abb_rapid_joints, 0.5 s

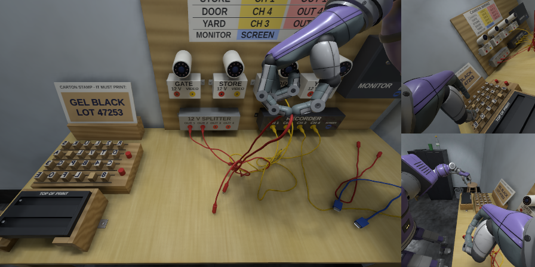R joints 105 44 -42 105 123 -104 13, 365 -123 370, -52 1 -85, 29 94 -18, 0, tips 18 38 107, 19 51 109, 6 45 62, -10 43 56. L joints -25 57 67 113 107 -55 -37, 381 460 222, 35 -14 -93, -86 35 -38, 17, tips 15 -24 124, 16 -69 125, 6 -43 74, -10 -40 66. Torso joints 409. Base. Head 0 43. Camera 177 0 515, 74 0 -68, 0 -100 0
T_ROB_R: MoveAbsJ [105.3,44.4,-41.7,105.3,122.9,-103.9,12.5], vmax, fine, tool0;
T_ROB_R: g_MoveTo 0.0;
T_ROB_R: Set_thumb [17.8,38.2,106.6];
T_ROB_R: Set_index [19.2,50.7,108.5];
T_ROB_R: Set_middle [6.4,45.3,62.5];
T_ROB_R: Set_ring [-10.1,42.9,55.6];
T_ROB_L: MoveAbsJ [-24.8,56.6,67.2,112.8,107.5,-55.4,-37.1], vmax, fine, tool0;
T_ROB_L: g_MoveTo 17.3;
T_ROB_L: Set_thumb [15.1,-24.1,124.1];
T_ROB_L: Set_index [15.5,-69.3,125.1];
T_ROB_L: Set_middle [6.4,-43.4,74.2];
T_ROB_L: Set_ring [-10.3,-40.2,66.4];
Set_torso [408.8];
Set_base [0.0,0.0,0.0];
Set_head [-0.1,42.5];

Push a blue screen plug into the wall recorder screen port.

T_ROB_R: MoveAbsJ [105.4,44.6,-41.8,105.3,122.9,-103.8,12.4], vmax, fine, tool0;
T_ROB_R: Set_thumb [20.0,53.1,97.6];
T_ROB_R: Set_index [22.5,36.7,97.5];
T_ROB_R: Set_middle [6.4,44.6,63.2];
T_ROB_R: Set_ring [-10.1,42.8,55.8];
T_ROB_L: g_MoveTo 17.1;
T_ROB_L: Set_thumb [15.0,-24.5,124.2];
T_ROB_L: Set_index [15.5,-69.4,125.0];
T_ROB_L: Set_middle [5.6,-43.4,74.2];
T_ROB_L: Set_ring [-10.3,-40.2,66.6];
